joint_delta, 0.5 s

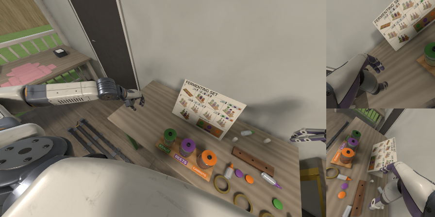R joints 58 97 -60 106 123 -64 -56, 417 -434 375, 0 -1 -100, 53 85 0, 96, tips 15 -9 124, 24 103 125, 6 103 126, -10 40 66, -21 39 60. L joints 60 84 -78 130 55 -47 37, 440 299 278, 0 0 -100, -94 34 0, 33, tips 15 -23 125, 24 -71 125, 6 -71 125, -10 -40 66, -21 -39 60. Torso joints 914. Base. Head 20 52. Camera 120 26 768, 57 21 -79, 35 -94 0

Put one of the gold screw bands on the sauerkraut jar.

R420486396570506606322499t500498500i500502499m500501500r500500500l500500500 L500500500500500500500501t500501500i500499500m500500500r500500500l499500500 B500500500
